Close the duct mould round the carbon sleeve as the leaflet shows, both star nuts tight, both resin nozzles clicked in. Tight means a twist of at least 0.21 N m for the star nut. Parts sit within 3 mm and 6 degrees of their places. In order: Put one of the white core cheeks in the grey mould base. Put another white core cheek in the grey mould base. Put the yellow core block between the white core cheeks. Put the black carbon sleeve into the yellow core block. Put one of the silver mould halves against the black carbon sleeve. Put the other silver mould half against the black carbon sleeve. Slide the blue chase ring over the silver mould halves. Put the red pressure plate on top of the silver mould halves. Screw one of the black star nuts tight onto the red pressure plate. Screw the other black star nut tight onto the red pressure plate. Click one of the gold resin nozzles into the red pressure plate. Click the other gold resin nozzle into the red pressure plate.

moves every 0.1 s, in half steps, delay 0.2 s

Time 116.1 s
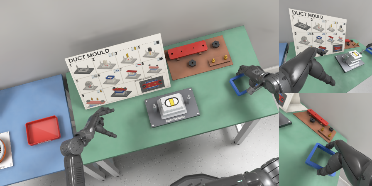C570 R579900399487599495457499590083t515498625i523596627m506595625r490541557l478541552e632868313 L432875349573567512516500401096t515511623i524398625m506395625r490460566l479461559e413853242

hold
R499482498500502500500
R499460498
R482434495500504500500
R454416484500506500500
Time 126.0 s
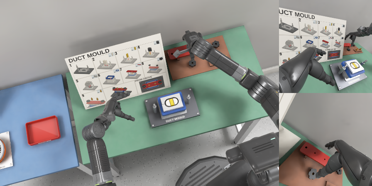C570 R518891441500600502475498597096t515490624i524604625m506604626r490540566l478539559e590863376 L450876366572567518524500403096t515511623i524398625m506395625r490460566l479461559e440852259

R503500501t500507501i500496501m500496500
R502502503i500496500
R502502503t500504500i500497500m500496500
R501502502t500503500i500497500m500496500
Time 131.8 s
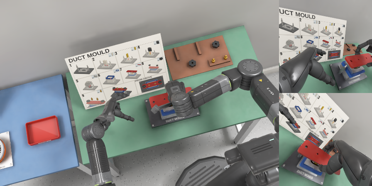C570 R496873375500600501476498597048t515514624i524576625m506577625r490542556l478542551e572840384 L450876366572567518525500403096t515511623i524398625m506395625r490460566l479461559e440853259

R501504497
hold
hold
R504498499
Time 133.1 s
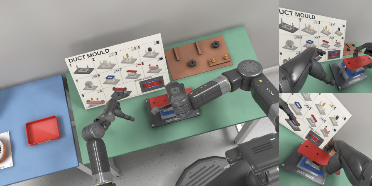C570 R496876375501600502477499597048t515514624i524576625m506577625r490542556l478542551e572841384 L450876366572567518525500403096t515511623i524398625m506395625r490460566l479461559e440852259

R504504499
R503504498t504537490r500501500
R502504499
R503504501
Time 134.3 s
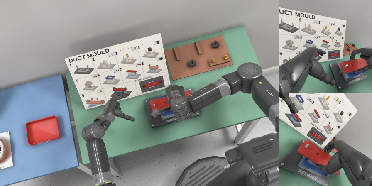C570 R496885375502600502476499597048t516514624i524576625m507576625r490543556l478542551e573845383 L450876366572567518525500403096t515511623i524398625m506395625r490460566l479461559e440852259

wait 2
Rt501519497i499491499m499490498
Rt500501500i500500501m500500501
Rt500499500i500501500m500501500
Rt500499500i500502500m500502500
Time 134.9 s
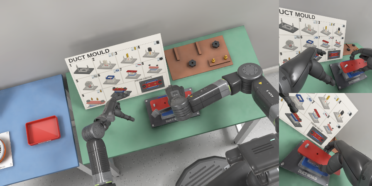C570 R496885375501600502476498597048t516513624i524576625m506576625r490543556l478542551e574845382 L450876366572567518525500403096t515511623i524398625m506395625r490460566l479461559e440852259

Rt500499500i500502499m500503500
R504494499t500499500i500503500m500503501
R503476498t500494499i500508500m500510500r500498503l501498502
R503452501t500494500i500508500m500511500r500497504l500499503e494474509
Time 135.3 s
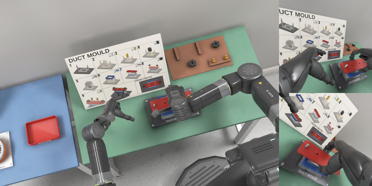C570 R496885375501600502476498597053t515510625i524579625m506578625r490543556l478542551e574845382 L450876366572567518525500403096t515511623i524398625m506395625r490460566l479461559e440852259

R509426511500494500500t500497500m500507500r500498506l501498506e504454521
R524418530500488500500m500502500r500500504l500500504e528434536
R549452564500484500500t500502500m500499500r500500503l500499502e573446543
R571496595498484501500r500500502l500500502e612472540
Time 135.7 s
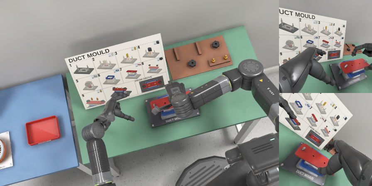C570 R497875377501600502474499597068t515505624i524587625m506588625r490540561l478540555e573840384 L450876366572567518524500403096t515511623i524398625m506395625r490460566l479461559e440852259

R585528612498484501500i499500500r500500502e633492528
R588534614498482501500r500500502e633504514
R586532614498482501500r500500502l500500501e627506501
R585532612498482501500e615502494
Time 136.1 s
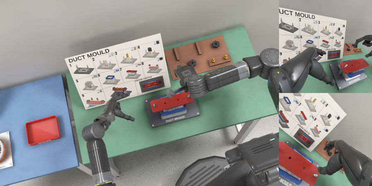C570 R510875395501600501463499593066t515506624i524587625m506587625r490541564l478540558e592833392 L450876366572567518524500403096t515511623i524398625m506395625r490460566l479461559e440853259

R583530613501482502500e605496489
R585532612501482502500r500500501l501499501e589490487
R585532612501482502500e577488486
R585532612499482503500
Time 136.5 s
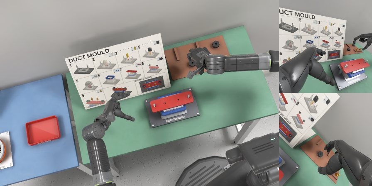C570 R526881417501600501452500588066t515506624i523587625m506587625r490540566l478540559e615834391 L450876366572567518525500403096t515511623i524398625m506395625r490460566l479461559e440853259

R581530610499482503500
R578528605501484502500
R563522586500486500500
R549516564500490500500
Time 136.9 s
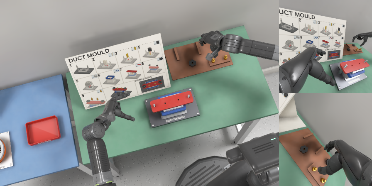C570 R542888439500600500441500581066t515506624i523587625m506587625r490540566l479539559e629832389 L450875366572567518525500403096t515511623i524398625m506395625r490460566l479461559e440853259

R527508537501494502500
R518504520
R509500506502498499500
R504498502
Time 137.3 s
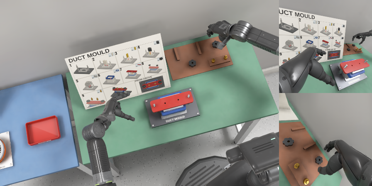C570 R551892452499600499436500577066t515506624i523587625m506587625r490540566l479539559e630832388 L450875366572567518525500403096t515511623i524398625m506395625r490460566l479461559e440853259

R500498500
hold
R501498497
R501498497
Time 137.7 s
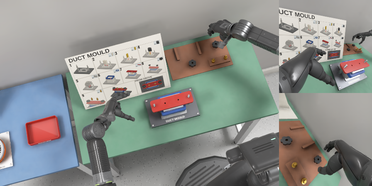C570 R552892453500600500436500577066t515506624i523587625m506587625r490540566l479539559e630832388 L450876366572567518525500403096t515511623i524398625m506395625r490460566l479461559e440853259

hold
hold
hold
R498498497
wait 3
R501500497t500503500i500497500m500497500
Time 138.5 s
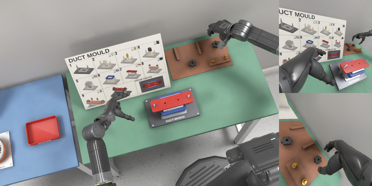C570 R551892452500600500436500577066t515506624i523587625m506587625r490540566l479539559e630832388 L450876366572567518525500403096t515511623i524398625m506395625r490460566l479461559e440853259

R502502499t500505500i500494500m500495500
R502504499t500505500m500495500
R501504497t500505500i500495500m500495500
R501512497t500504500i500495500m500495500
R501520497t500504500i500495500m500495500
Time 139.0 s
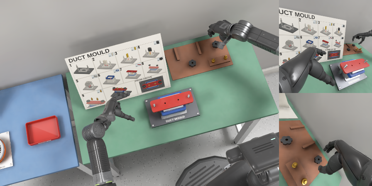C570 R551893452500600500436500577056t515511624i523582625m506582625r490540566l479539559e630832388 L450875366572567518525500403096t515511623i524398625m506395625r490460566l479461559e440853259

R501530497t500504500i500495500m500495500
R499536498t500504500i500495500m500495500e489506502
R499538498t499504500i500496500m500495500e488510500
R499534498t499504500i500496500m500495500
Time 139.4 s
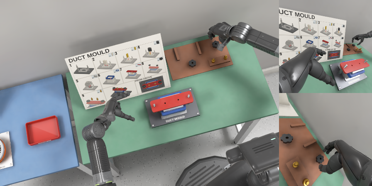C570 R551898452500600500436500577046t516515624i523576625m506576625r490540566l479539559e629834388 L450875366572567518525500403096t515511623i524398625m506395625r490460566l479461559e440853259

R499522498t500504500i500496500m500495500
R501512497t500504500i500496500m500495500
Rt500504500i500496500m500495500
Rt500504500i500496500m500495500
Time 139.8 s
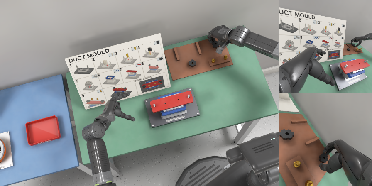C570 R551904452500600500436500577036t515520624i523571625m506570625r490540566l479539559e628836388 L450876366572567518525500403096t515511623i524398625m506395625r490460566l479461559e440852259

Rt500505500i500496500m500495500
Rt500502500i500496500m500494500
Ri501500500m500499500
Rt500509498i500498499m500497498r500500499l500500499
Rt501516496i499495498m500494497r500500497l500500497
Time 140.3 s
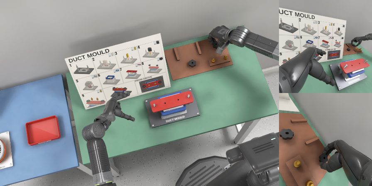C570 R551904452500600500436500577028t515522625i523566625m506565626r490540566l479539559e628836388 L450876366572567518525500403096t515511623i524398625m506395625r490460566l479461559e440852259

Rt502519495i499493498m499492496l501500497
Ri499492498m499491496r500500497
Rm499490496r500500497l501501497
R499494498t501517496
R499490498i499492498m500491497r500500497
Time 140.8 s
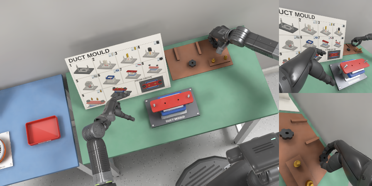C570 R551904452500600500436500577026t515525624i524566625m506565625r490540563l479539557e628836388 L450876366572567518525500403096t515511623i524398625m506395625r490460566l479461559e440852259

R499480498r500500497l500500498
R502470499
R502464499r500501497l500500498
R501466497
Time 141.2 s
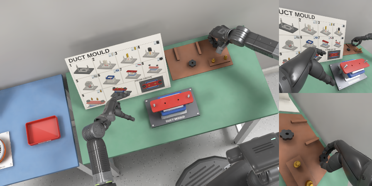C570 R551903452500600500436500577026t515525624i524566625m506565625r491540560l479540554e628836388 L450876366572567518525500403096t515511623i524398625m506395625r490460566l479461559e440852259

hold
R499490498r499501499l500501499
hold
hold
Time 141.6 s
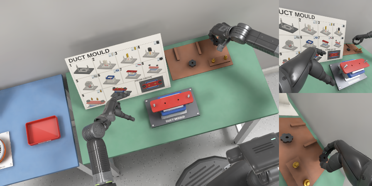C570 R551898452500600500436500577026t515525624i524566625m506565625r491541557l479540552e629834388 L450875366572567518524500403096t515511623i524398625m506395625r490460566l479461559e440852259

Rr500501499l500501499
R498496494
R485492481500494500500
R468484461500488500500
R441474435500480500500
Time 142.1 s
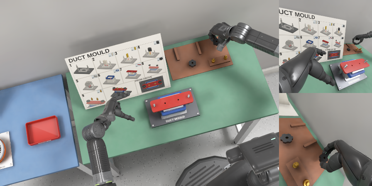C570 R551897452500600500436500577026t515525624i524566625m506565625r490542556l478542551e629834388 L450876366572567518525500403096t515511623i524398625m506395625r490460566l479461559e440852259

R422468413500474500500e485492507
R407464398500470500500
R405462395500468500500
R405460395498468501500
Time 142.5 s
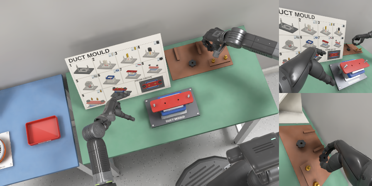C570 R541894441500600500427500569026t515525624i524566625m506565625r490542556l478542551e628833389 L450875366572567518524500403096t515511623i524398625m506395625r490460566l479461559e440852259

R405460395498468501500
R405462395500468500500e442496514
R404462393500466500500e432494513
R404462393500466500500e424494511
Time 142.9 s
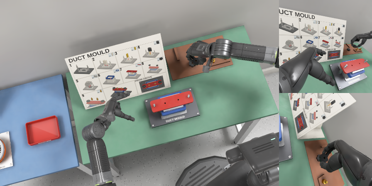C570 R522886421500600500414500551026t515525624i524566625m506565625r490542556l478542551e620833391 L450876366572567518524500403096t515511623i524398625m506395625r490460566l479461559e440852259

R407462393498468501500e419496507
R408464395500468500500e414496503
R407460393500468500500e406492499
R405462395500468500500e400488493
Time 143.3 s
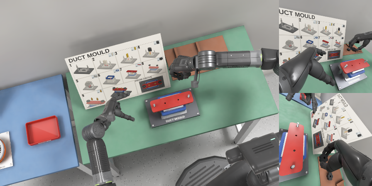C570 R504880400500600500405500531026t515525624i524566625m506565625r490542556l478542551e606832393 L450876366572567518524500403096t515511623i524398625m506395625r490460566l479461559e440852259

R411462400498470501500e401486488
R427470416498474501500e416488485
R445478433498480501500
R467496460501486502500
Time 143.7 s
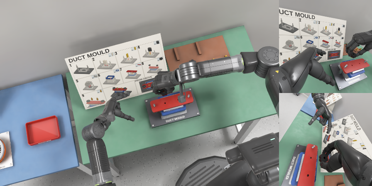C570 R485872380500600500400500510026t515525624i524566625m506565625r490542556l478542551e586830392 L450875366572567518524500403096t515511623i524398625m506395625r490460566l479461559e440852259

R484510479501490502500
R497518492
R501514497498498501500
R502508499
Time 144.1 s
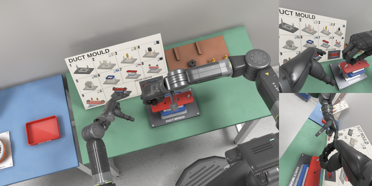C570 R476871370500600500400500499026t515525624i524566625m506565625r490542556l478542551e577829389 L450876366572567518525500403096t515511623i524398625m506395625r490460566l479461559e440852259

R502504499500498500500
R503502501
hold
R504500499
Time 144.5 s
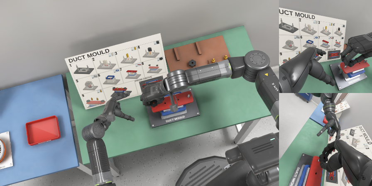C570 R476874370500600499400500497026t515525624i524566625m506565625r490542556l478542551e577831389 L450876366572567518524500403096t515511623i524398625m506395625r490460566l479461559e440852259

hold
hold
hold
hold
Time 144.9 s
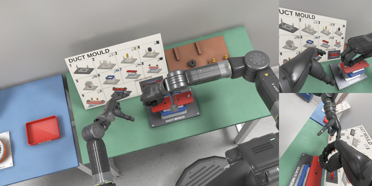C570 R476874370500600499400500497026t515525624i524566625m506565625r490542556l478542551e577831389 L450876366572567518525500403096t515511623i524398625m506395625r490460566l479461559e440852259

hold
R504496499
R506496501
hold
Rt500517496r500501500
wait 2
R502502499
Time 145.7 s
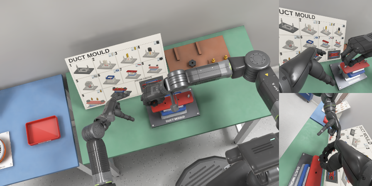C570 R477874370500600499400500497026t515525624i524566625m506565625r490542556l478542551e577831389 L450876366572567518525500403096t515511623i524398625m506395625r490460566l479461559e440852259

R502504499
R502506499500498500500
R502504499
R502504499
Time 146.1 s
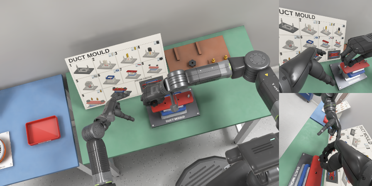C570 R476875370500600499400500497026t514525624i524566625m506565625r490543556l478542551e577831389 L450876366572567518525500403096t515511623i524398625m506395625r490460566l479461559e440852259

R503504501
R503506501
R504506499
R503510498
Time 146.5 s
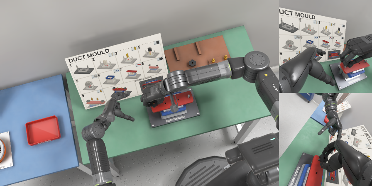C570 R476876370500600499400500496026t514525624i524566625m506565625r490543556l478542551e577832389 L450876366572567518525500403096t515511623i524398625m506395625r490460566l479461559e440852259

R503514498
R502516499
R503512501501502502500
R503506501501512502500
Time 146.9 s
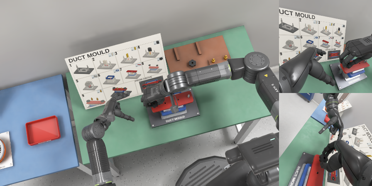C570 R476878370500600500400500496026t514525624i524566625m506565625r490543556l478542551e577833388 L450876366572567518525500403096t515511623i524398625m506395625r490460566l479461559e440852259

R503500501501526502500
R503500501500548500500
R504502502500568500500
R506502501500584500500t502518495e471514485
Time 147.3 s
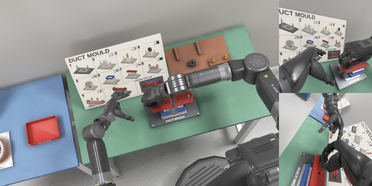C570 R476880370499600500400499504026t514525624i524565625m506565625r490543556l478542551e577835388 L450875366572567518525500403096t515511623i524398625m506395625r490460566l479461559e440852259

R506500501500590500500
R504500499500588500500
R504500499500578500500e445510471
R504500499502558499500
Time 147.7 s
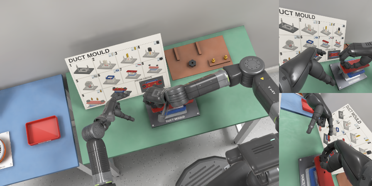C570 R477880370499600500415499553026t514525624i524565625m506565625r490543556l478542551e573837385 L450876366572567518525500403096t515511623i524398625m506395625r490460566l479461559e440852259

R503500501502538499500
R503500501500518500500t503518496
R503500501500508500500
hold
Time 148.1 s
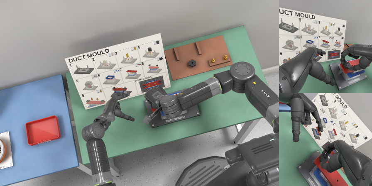C570 R477880370499600501444499583026t514525624i524565625m506565625r490543556l478542551e565839381 L450876366572567518524500403096t515511623i524398625m506395625r490460566l479461559e440853259

hold
R503498498t502514497i499494499m500493498
R505498497499498498500t501505499i500498499m500498499
R506498498499496498500t500499500i500501500m500501500
R510498501t500498500
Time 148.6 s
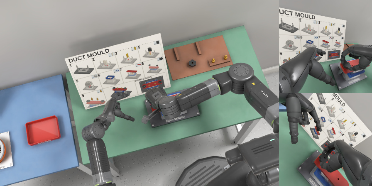C570 R477880370499600501447499585026t515524624i524565625m506565625r490543556l478542551e564839380 L450876366572567518525500403096t515511623i524398625m506395625r490460566l479461559e440853259

R513498506500494500500t500498500i500501500m500501500
R516498514500494500500t500497500i500502500m500502500
R506496524500494500500t500496500i500504500m500504500
R494496530500494500500
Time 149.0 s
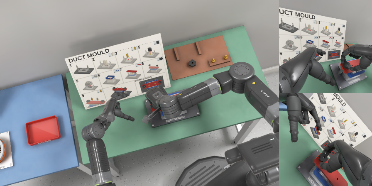C570 R478880371500600500445500584030t515523624i524568625m506567626r490543556l478542551e565839381 L450876366572567518525500403096t515511623i524398625m506395625r490460566l479461559e440853259

R487498513i500502500m500503500
R489498490501494502500
R486498475501494502500
R479498475501494502500
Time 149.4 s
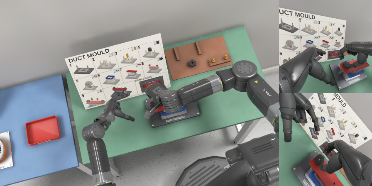C570 R477880375500600500442500581040t513516625i524571625m506571626r490543556l478542551e567838382 L450876366572567518525500403096t515511623i524398625m506395625r490460566l479461559e440853259

R473498484500494500500t505503500
R475496490t506505500e477490491
R496496476500496500500t506507500e491494497
R522498460501496502500t504509499e507502503
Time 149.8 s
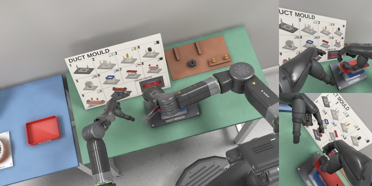C570 R474880371500600500438500579043t512514624i524571625m506572626r490543556l478542551e563838380 L450875366572567518524500403096t515511623i524398625m506395625r490460566l479461559e440853259

R539498472501494502500t501506499r500499501l500500501
R544498502500494500500t499501500i500501500m500501500r500498503l500499503
R542498525499494498500t498499500r500498503
R537500531497494499500m499495498r500498503
